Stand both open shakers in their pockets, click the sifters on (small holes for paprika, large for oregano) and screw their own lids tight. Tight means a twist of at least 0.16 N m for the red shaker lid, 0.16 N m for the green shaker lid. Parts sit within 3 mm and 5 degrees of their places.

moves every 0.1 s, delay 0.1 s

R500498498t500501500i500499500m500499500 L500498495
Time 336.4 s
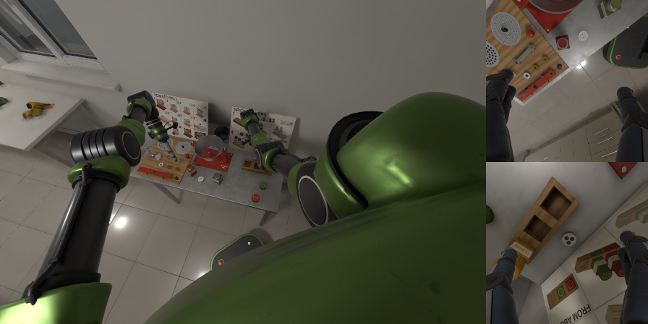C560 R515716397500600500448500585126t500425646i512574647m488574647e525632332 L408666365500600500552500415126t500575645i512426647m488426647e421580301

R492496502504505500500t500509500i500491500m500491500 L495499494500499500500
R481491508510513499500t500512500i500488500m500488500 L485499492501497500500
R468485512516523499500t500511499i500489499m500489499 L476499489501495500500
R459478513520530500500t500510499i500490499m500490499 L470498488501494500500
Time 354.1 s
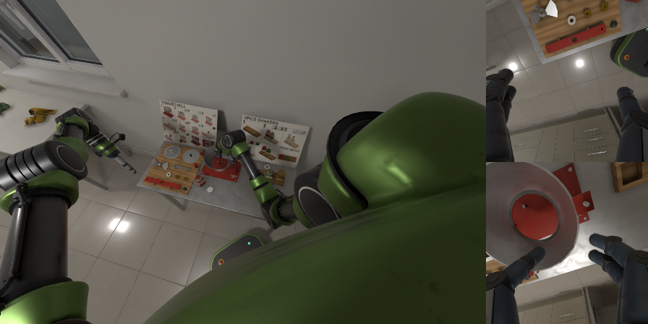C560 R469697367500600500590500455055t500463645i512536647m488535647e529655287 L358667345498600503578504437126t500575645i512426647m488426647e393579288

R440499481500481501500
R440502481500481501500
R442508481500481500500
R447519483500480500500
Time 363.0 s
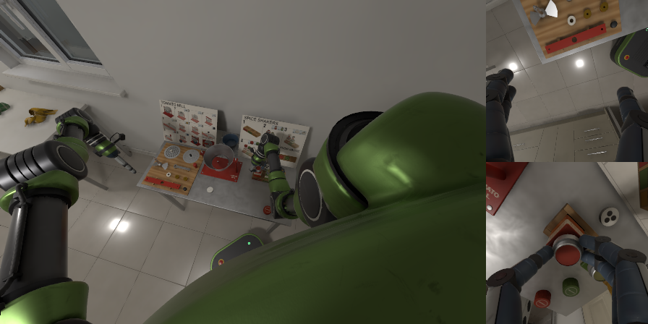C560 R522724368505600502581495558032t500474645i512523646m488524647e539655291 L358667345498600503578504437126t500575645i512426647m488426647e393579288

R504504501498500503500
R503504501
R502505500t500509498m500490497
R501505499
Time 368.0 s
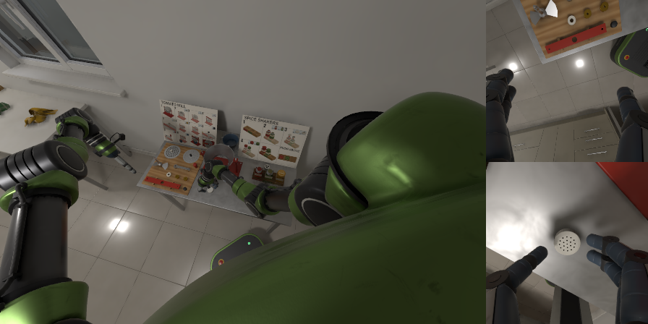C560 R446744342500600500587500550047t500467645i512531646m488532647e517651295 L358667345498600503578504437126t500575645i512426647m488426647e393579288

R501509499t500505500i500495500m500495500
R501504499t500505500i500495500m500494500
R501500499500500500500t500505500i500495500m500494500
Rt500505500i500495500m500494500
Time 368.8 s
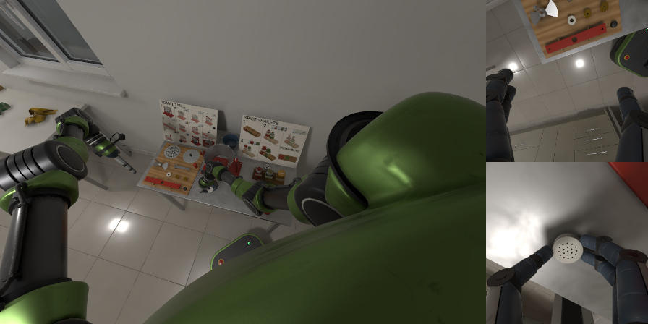C560 R446748342500600500587500549032t500475645i512525646m488524646e515650296 L358667345498600503578504437126t500575645i512426647m488426647e393579288

hold
hold
R501486500m500492498
R501472500i500493498
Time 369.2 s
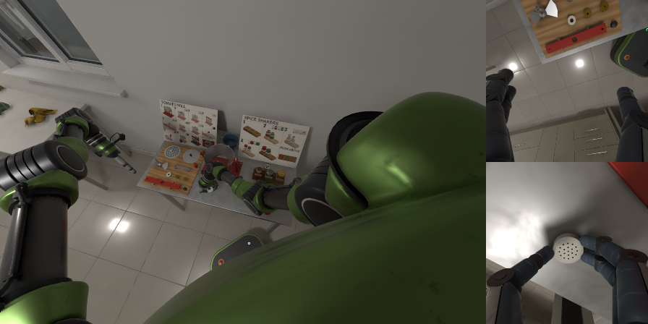C560 R446747342500600500587500549031t500475645i512524646m488524647e515650296 L358667345498600503578503437126t500575645i512426647m488426647e393579288

R505457499
R511450498
R524453498
R537462498
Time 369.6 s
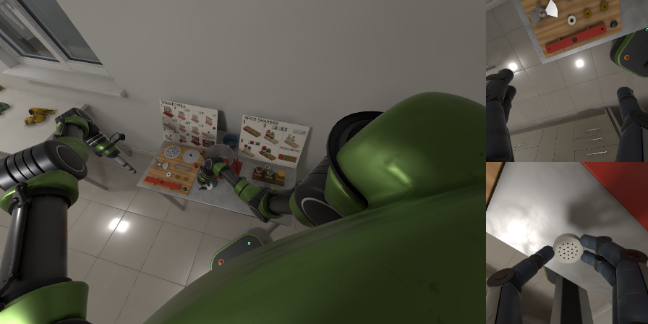C560 R448732342499600500587500549031t500475645i512524646m488524647e521653291 L358667345498600503578503437126t500575645i512426647m488426647e393579288

R551474498500501499500
R560482499
R565486498
R566487499499501500500
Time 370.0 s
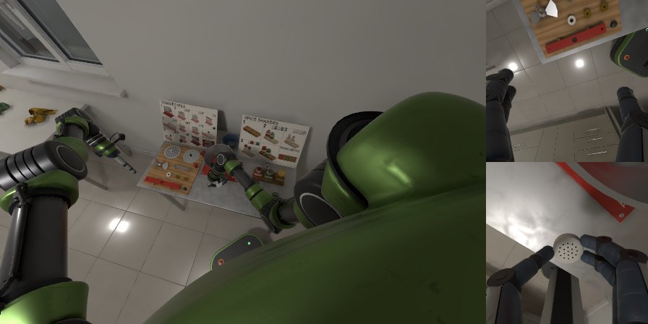C560 R466723342500600501588500548031t500475645i512524646m488524647e532656282 L358667345498600503578503437126t500575645i512426647m488426647e393579288

R565488501
R565491506500501499500
R563494514500501499500
R562497522500501499500
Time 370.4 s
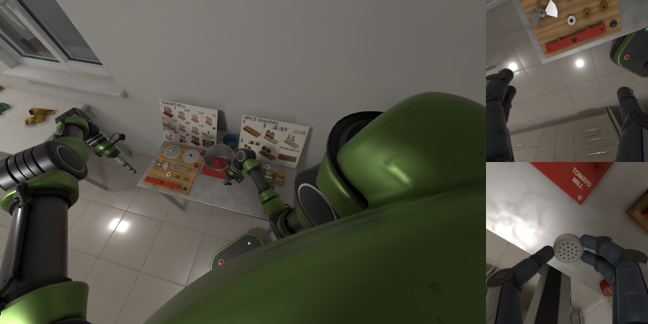C560 R489719344499600500588501547031t500475645i512524646m488524647e539657273 L358667345498600503578504437126t500575645i512426647m488426647e393579288

R560498528500501499500
R559499530
R558500531500501499500
R556500529
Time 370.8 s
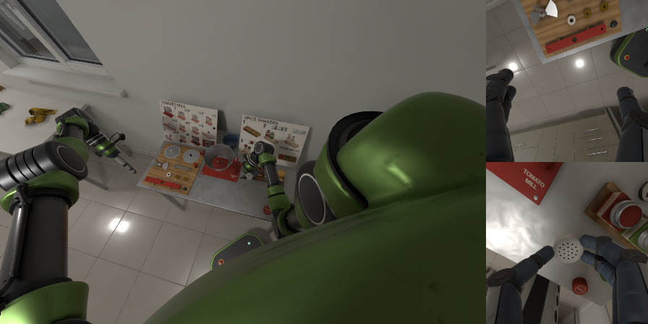C560 R510718353499600500589501546031t500475645i512524646m488524647e540657275 L358667345498600503578503437126t500575645i512426647m488426647e393580288

R547500524
R535500518
R520500510
R509500504
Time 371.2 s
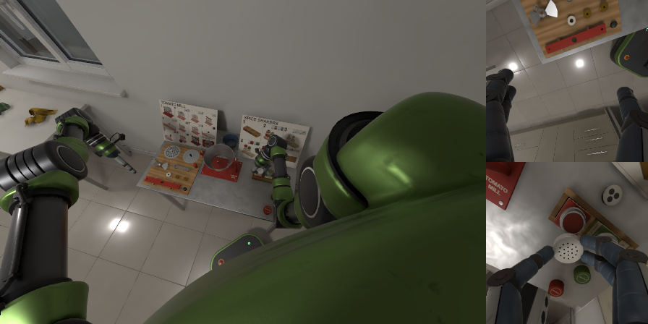C560 R526718362499600500589501545031t500475645i512524646m488524647e541656284 L358667345498600503578504437126t500575645i512426647m488426647e392579288

hold
hold
hold
R494500506501500495500t500510497i500491498m500490497
R489502513501500491500t500517494i500486496m500485495
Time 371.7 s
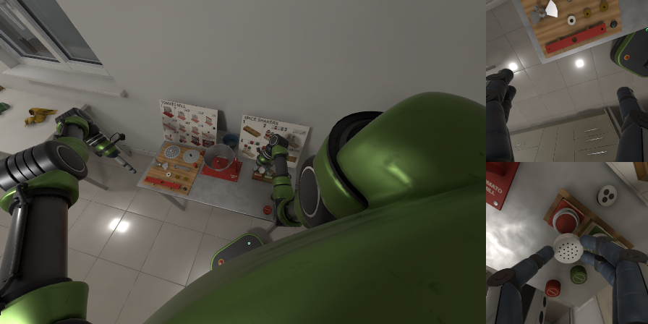C560 R527718363500600500589500545031t500475645i512524646m488524647e541656285 L358667345498600503578504437126t500575645i512426647m488426647e393579288

R487506515501500489500t500520493i500484495m500483495
R490509512501500490500i500484495
R494507507501500493500
hold
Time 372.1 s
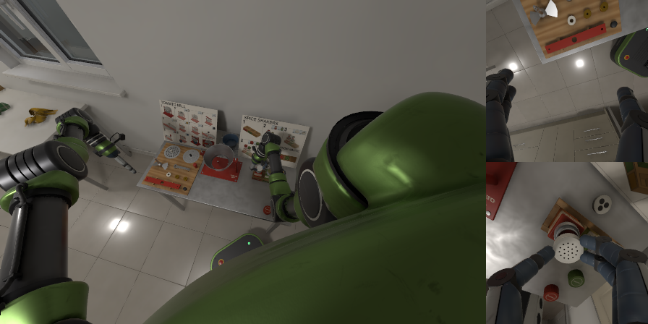C560 R523720368512599501588489545030t500476644i512524646m488523646e539656289 L358667345498600503578504437126t500575645i512426647m488426647e393580288

hold
hold
hold
hold
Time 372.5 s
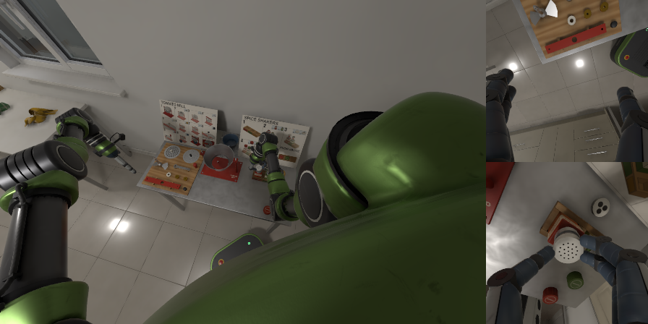C560 R523721368515599501588486545030t500476644i512524646m488523646e539655289 L358667345498600503578504437126t500575645i512426647m488426647e393579288

R500501499
R500503499
R501504499
R502503499
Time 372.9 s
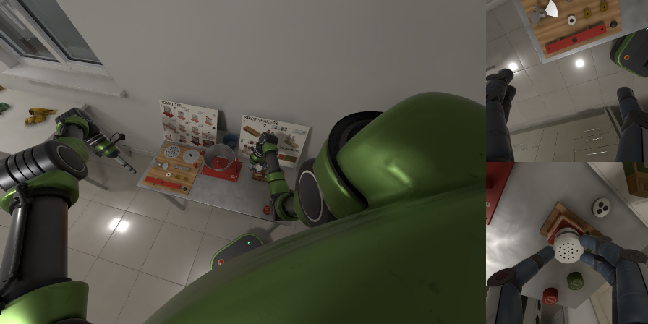C560 R523722368515599502588486545030t500476644i512524646m488523646e539655289 L358667345498600503578504437126t500575645i512426647m488426647e393579288

R503501499500500501500
R504500499499500503500
R503500499499500505500
R502501500499500507500
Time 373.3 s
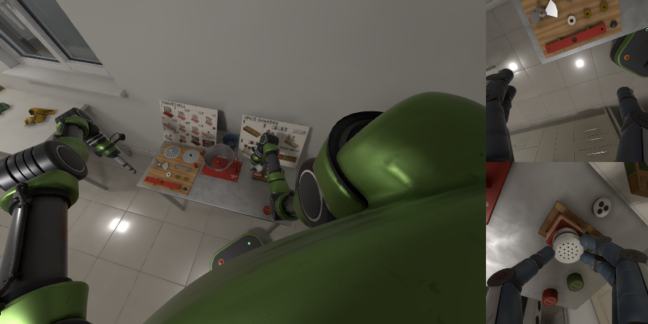C560 R524723368512599501588489545030t500476644i512524646m488523646e539655290 L358667345498600503578504437126t500575645i512426647m488426647e393579288

R502502500499500508500
R502503499499500507500
R501504499499500506500
R500504499
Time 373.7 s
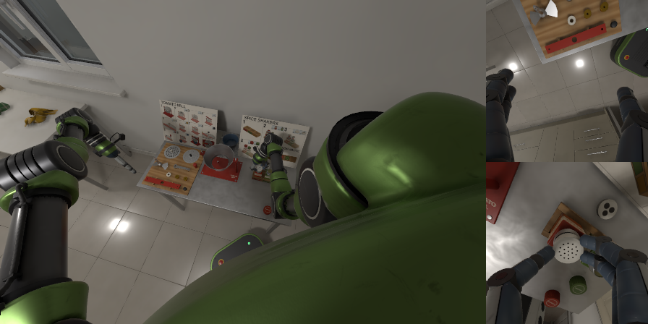C560 R524724368504600499589497546030t500476644i512524646m488523646e540655291 L358667345498600503578504437126t500575645i512426647m488426647e393579288

R500505499
R500505498
R500505498
hold
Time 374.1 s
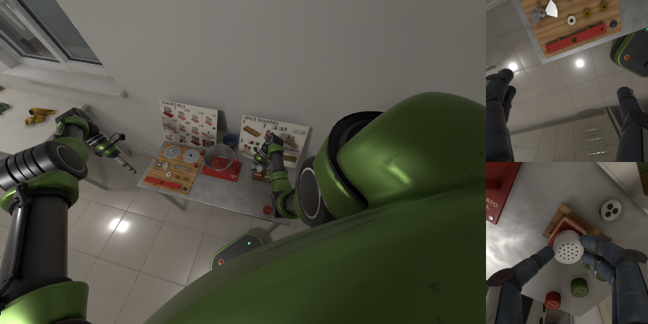C560 R524725369501600499589499546030t500476644i512524646m488523646e540655292 L358667345498600503578504437126t500575645i512426647m488426647e393579288

R500502499
R500500499
R500498499
R500496499
R500494499
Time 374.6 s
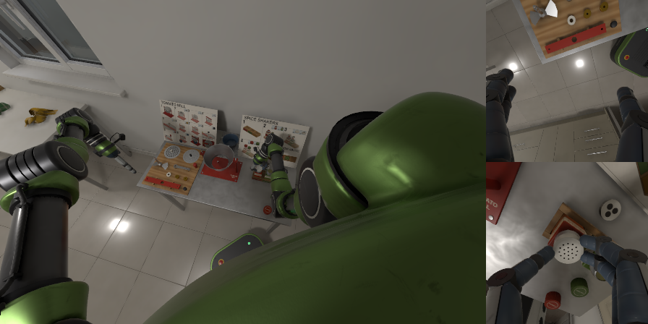C560 R524725369502600499589499546030t500476644i512524646m488523646e540655291 L358667345498600503578504437126t500575645i512426647m488426647e393580288

hold
hold
hold
hold
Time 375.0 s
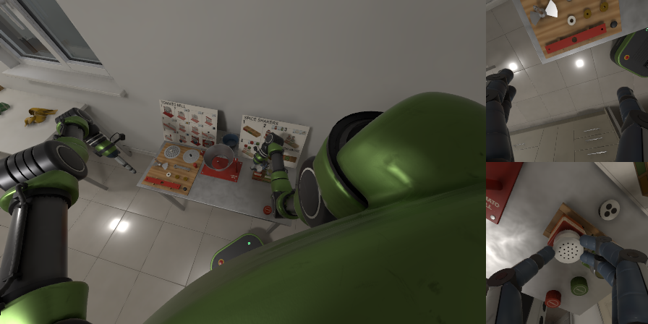C560 R524724368502600499589499546030t500476644i512524646m488523646e540655291 L358667345498600503578503437126t500575645i512426647m488426647e393579288

hold
hold
R500502499500500499500
R500504498
R500504498
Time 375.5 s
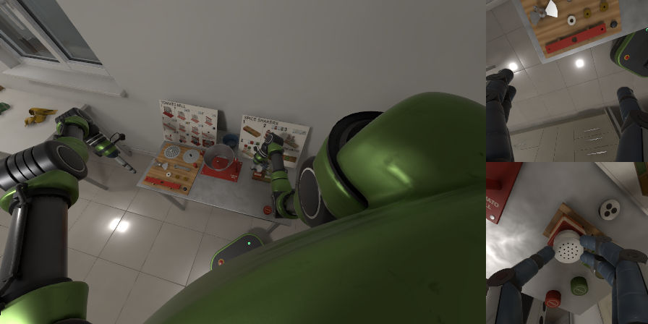C560 R524724368502600499589499546030t500476644i512524646m488523646e540655291 L358667345498600503578504437126t500575645i512426647m488426647e393579288

hold
hold
hold
hold
Rt500510498i500491498m500491498
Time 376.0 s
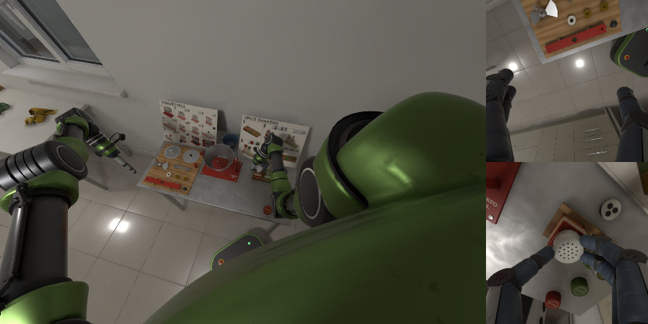C560 R524725368502600499589498546030t500476645i512524646m488523646e540655291 L358667345498600503578504437126t500575645i512426647m488426647e393579288

R501499499t500501500i500499500m500499500
R501498499t500499500i500502500m500502500
R501496500t500498500i500503500m500503500
R501489503t500497500i500504500m500504500
R501482508500501500500t500492500i500508500m500509500
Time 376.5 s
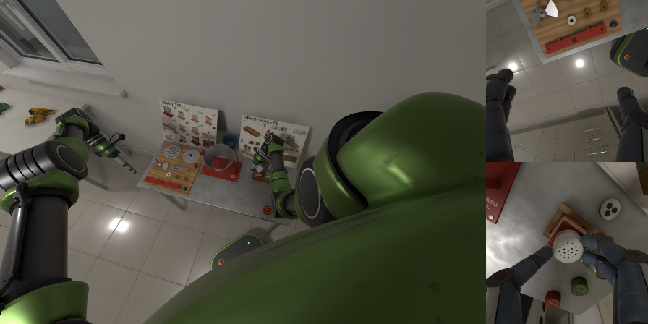C560 R524724369502600499589498545036t500473645i512527646m488526647e540655291 L358667345498600503578504437126t500575645i512426647m488426647e393579288

R501481518501508500500t500491500i500508500m500509500
R501487528501517500500
R505499531501522500500
R511511528500524501500m500501500
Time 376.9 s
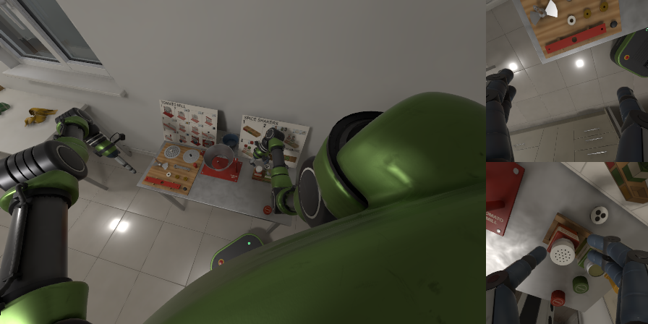C560 R524719376502600499594498534052t500465645i512534646m488534647e540654295 L358667345498600503578504437126t500575645i512426647m488426647e393579288

R519524521501527501500
R525534515501532501500
R530541508502534501500
R530541503502533501500
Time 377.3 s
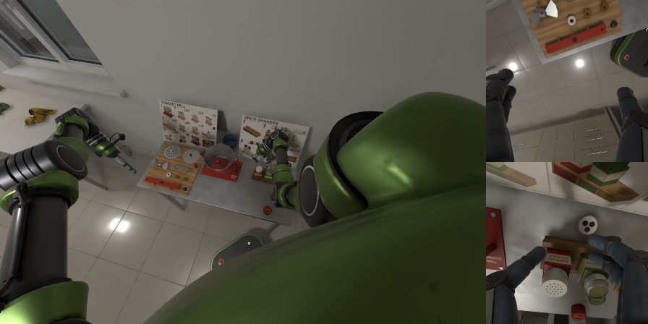C560 R532730384501600498600499493053t500464645i512535646m488535647e543652300 L358667345498600503578504437126t500575645i512426647m488426647e393579288

R525535500502525500500
R519527498501517500500
R511515499
R505506499
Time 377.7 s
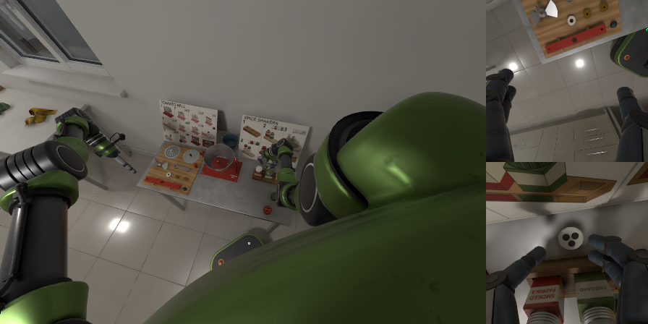C560 R539741385500600499595500469053t500464645i512535646m488535647e545652300 L358667345497600503578504437126t500575645i512426647m488426647e392579288

hold
hold
hold
hold
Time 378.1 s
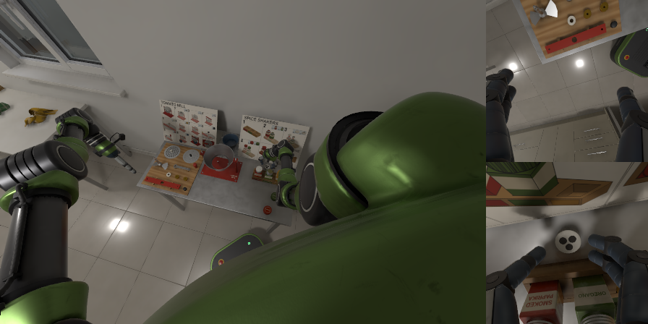C560 R540741385500600500595500468053t500464645i512535646m488535647e545652300 L358667345498600503578504437126t500575645i512426647m488426647e393579288

hold
R499499498
hold
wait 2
R501505499t500504501i500496501m500496500
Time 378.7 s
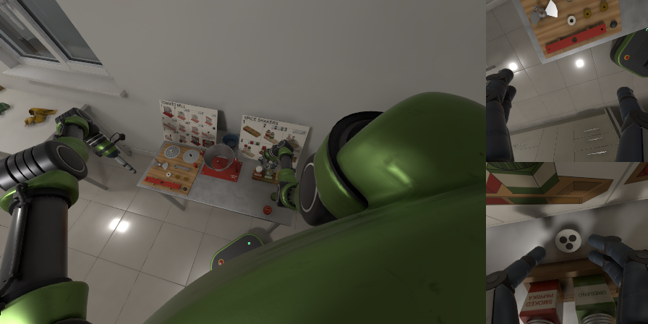C560 R540741385500600500595500468053t500464645i512535646m488535647e545652300 L358667345498600503578504437126t500575645i512426647m488426647e393579288

R501512499m500495500
R501515499t500505500i500495500m500495500
R501514500t500505500i500494500m500495500
R501509499t500505500i500494500m500495500
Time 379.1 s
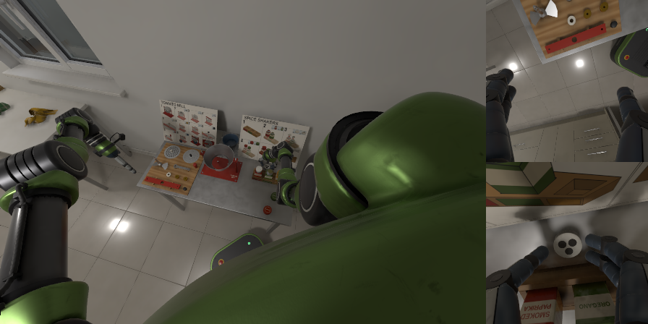C560 R540746385500600500595500469044t500469646i512530647m488530647e545652302 L358667345498600503578504437126t500575645i512426647m488426647e392579288

R500504499t500505500i500495500m500495500
Rt500505500i500494500m500495500
Rt500505500i500494500m500495500
Rt500501500i500499500m500494500
